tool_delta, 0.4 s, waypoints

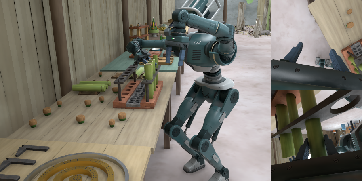R 89 394 1807, 64 50 -58, 67 0 75, 39. L 165 274 1299, -16 98 -8, -57 -2 82, 77. Base. Camera 1350, -1 30 95, 100 5 0

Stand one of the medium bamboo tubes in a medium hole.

R507500504499502501461 L501500501500500500500 B500500500
